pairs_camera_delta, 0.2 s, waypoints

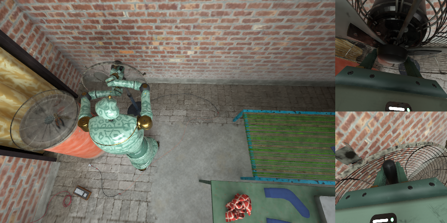R -432 -410 1384, 25 -75 61, 86 47 23, 26. L -557 -271 1606, -35 -41 84, 90 9 42, 72. Base. Camera 2359, -4 -40 -91

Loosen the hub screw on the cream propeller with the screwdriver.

R: position x=-1 y=+1 z=+0 rotation rx=+0.5 ry=-0.6 rz=-0.9 grip=-10 | L: position x=+0 y=+0 z=+0 rotation rx=-0.1 ry=+0.0 rz=+0.0 grip=-6 | base forward=+0 left=+0 turn_left=+0.0
